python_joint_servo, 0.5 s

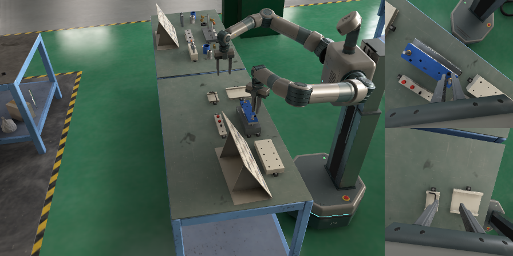R joints 113 43 -118 80 -72 82 -61, 690 -359 163, 0 0 -100, -100 -5 0, 67. L joints 107 24 -104 105 -77 80 -55, 569 66 143, 1 0 -100, -73 68 -1, 16. Torso joints 680. Base. Camera 1010 1671 1360, -3 -78 -63, -100 8 -5
right.servo_j([1.972, 0.743, -2.053, 1.394, -1.248, 1.431, -1.064])
right.gripper.move(0.067)
left.servo_j([1.868, 0.422, -1.811, 1.829, -1.346, 1.388, -0.965])
left.gripper.move(0.016)
torso.move(0.680)
base.move(0.000, 0.000, 0.000)

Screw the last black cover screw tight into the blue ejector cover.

right.servo_j([1.972, 0.742, -2.053, 1.392, -1.248, 1.431, -1.065])
left.servo_j([1.872, 0.378, -1.811, 1.690, -1.314, 1.413, -0.886])
left.gripper.move(0.025)
